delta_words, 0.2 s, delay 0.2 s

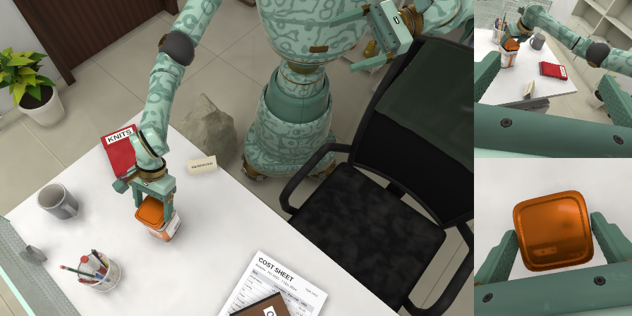R -235 840 334, -13 92 -38, -88 7 47, 81. L 219 536 587, -95 18 -24, -27 -18 95, 110. Camera 977, -2 87 50, 100 2 0

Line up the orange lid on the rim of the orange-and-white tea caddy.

R right 6 down 8 away 2 tipleft 1 close 10 L right 0
